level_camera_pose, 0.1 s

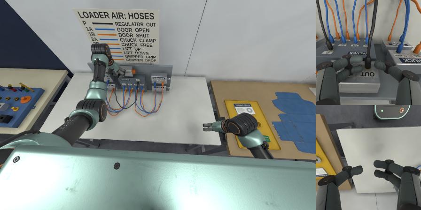R 314 606 192, 0 97 24, -100 0 3, 22, tips 0 -20 129, 12 19 130, -12 19 130. L -288 557 568, 1 97 24, -100 0 7, 22, tips 0 21 130, 12 -19 130, -12 -18 130. Base. Camera 790, 0 87 50, 100 0 0
R579652298500597524400500503022t500500500i500500500m500500500 L428639392501597524400500507022t500500500i500500500m500500500 B500500500

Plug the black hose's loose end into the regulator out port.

R578651298500597524400500503022t500499500i500501500 L428635389501597524400500507023t500500499m500498501
